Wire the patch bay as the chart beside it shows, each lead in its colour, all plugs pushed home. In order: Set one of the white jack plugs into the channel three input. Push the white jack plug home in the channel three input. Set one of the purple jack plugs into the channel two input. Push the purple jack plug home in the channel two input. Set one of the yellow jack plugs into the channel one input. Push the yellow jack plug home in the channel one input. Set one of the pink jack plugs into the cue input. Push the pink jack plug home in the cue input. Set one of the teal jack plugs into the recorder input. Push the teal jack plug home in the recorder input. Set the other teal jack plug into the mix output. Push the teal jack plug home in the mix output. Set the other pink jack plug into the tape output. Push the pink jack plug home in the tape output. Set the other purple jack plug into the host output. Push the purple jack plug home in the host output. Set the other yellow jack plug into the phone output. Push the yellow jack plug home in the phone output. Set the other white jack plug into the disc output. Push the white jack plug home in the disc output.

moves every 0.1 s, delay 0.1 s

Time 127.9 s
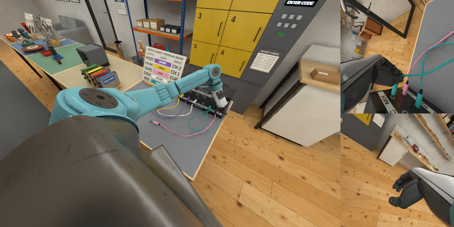C548 R639580205500600500581500558025t515527624i523566625m507567625e587537126 L568617365519594527452485586000t517452623i524447627m506444625e489576342 E555548

L508498511t502476488
L507498510
L506498508m496514493
L505497507
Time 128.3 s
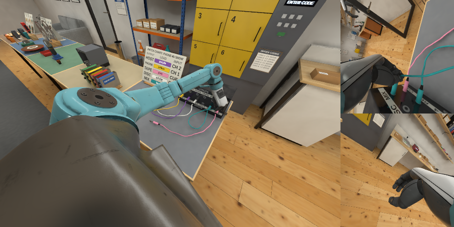C548 R639580205500600500581500558025t515527624i523566625m507567625e587537125 L569617367519594527452485586000t518451623i525447627m509445625e492574342 E555548

L505498508
hold
hold
L503497503
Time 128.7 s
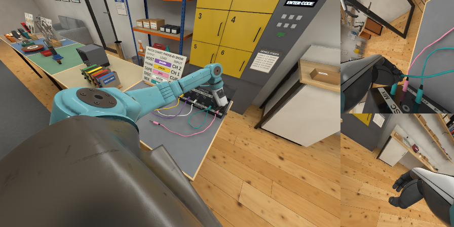C548 R639580205500600500581500558025t515527624i523566625m507567625e587537126 L569617368518595527453485587000t517450623i526446627m506444626e493574342 E555548

L500497499t501478489i493519492
L500497499t500488493i496512495m500509494
Lt499507500i498498499m501497498
L500497501t498518501i497487500m501489499
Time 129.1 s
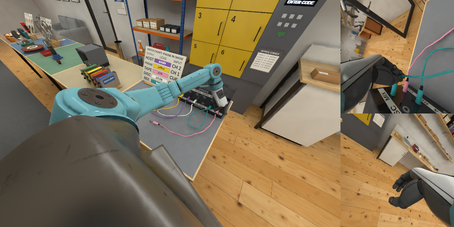C548 R639580205500600500581500558025t515527624i523566625m507567625e587537125 L569617366519594527452485586000t517451623i528449626m506445626e490575342 E555548

Lt499522502i499487500m500488500
Li499486499m500489501
Li498490499m500496501
Lt500502500i499496500
